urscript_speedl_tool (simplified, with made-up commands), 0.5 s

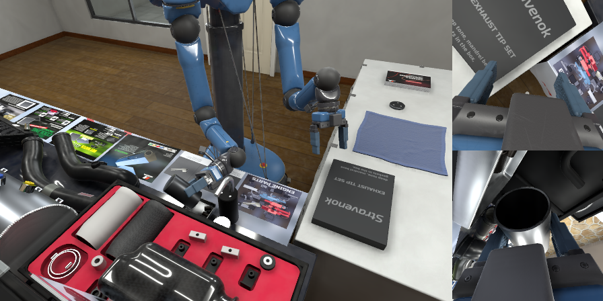R -170 674 574, -75 3 -66, 48 -65 -58, 65. L 312 607 685, 7 87 -49, -95 -9 -29, 94. Camera 757, -4 66 75, 100 6 0

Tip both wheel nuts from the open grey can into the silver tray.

right: speedl(in_tool([0.005, 0.009, -0.008, -0.07, -0.04, -0.25]), a=5)
right: rq_move(105)
left: speedl(in_tool([0.000, 0.000, 0.000, 0.00, 0.00, 0.00]), a=5)
left: rq_move(0)
